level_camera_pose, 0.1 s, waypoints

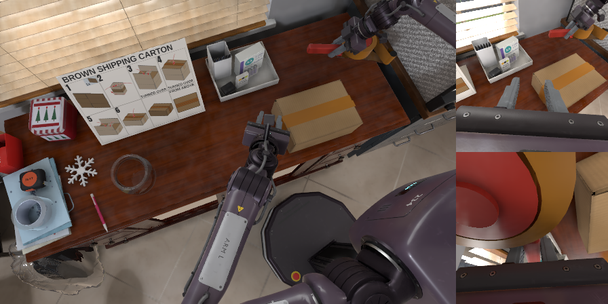R 384 917 647, -50 86 0, -1 0 -100, 22. L 119 750 310, 22 56 80, 96 0 -26, 40. Base. Camera 1065, 0 96 27, 100 0 0
R596729412450586500499500400022 L530688328522556580596500474040 B500500500

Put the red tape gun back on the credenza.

R596729412451587501499500400000 L530688327521556580597500474040 B506445577
